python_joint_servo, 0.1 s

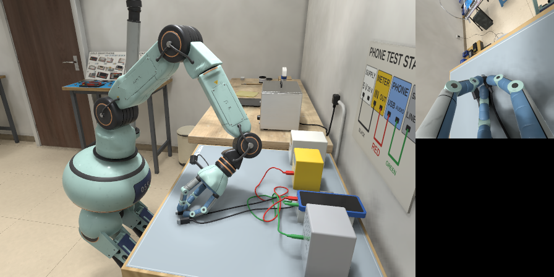R joints 17 36 102 -39 73 -29, 297 -266 17, -62 -48 -62, 49 38 -78, 9, tips 0 -12 147, 11 6 147, -12 6 147. Torso joints 214. Base. Camera 510 -870 489, -21 90 -38, 97 22 -2
arm.servo_j([0.292, 0.623, 1.781, -0.684, 1.266, -0.502])
arm.gripper.move(0.009)
arm.move_thumb(0.000, -0.012, 0.147)
arm.move_index(0.011, 0.006, 0.147)
arm.move_middle(-0.012, 0.006, 0.147)
torso.move(0.214)
base.move(0.000, 0.000, 0.000)

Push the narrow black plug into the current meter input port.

arm.servo_j([0.289, 0.625, 1.784, -0.686, 1.261, -0.499])
arm.gripper.move(0.000)
arm.move_thumb(0.000, -0.006, 0.147)
arm.move_index(0.007, 0.004, 0.147)
arm.move_middle(-0.006, 0.003, 0.147)
